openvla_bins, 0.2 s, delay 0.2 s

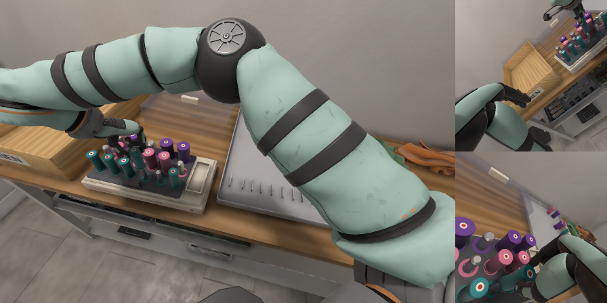R -224 -1 426, -9 67 73, 82 -37 44, 11, tips 13 23 104, 12 55 105, 5 38 53. L -553 85 129, -10 67 73, -6 73 -68, 81, tips 13 10 103, 18 -89 104, 3 -90 105. Base. Head -27 37. Camera 1298, 10 -67 -73

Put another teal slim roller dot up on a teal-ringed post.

127 137 138 128 128 128 0 128 128 128 128 128 128 128 128 128 128 128 128 128 128 128 255 128 128 128 128 128 128 128 128 128 128 128 128 128 128
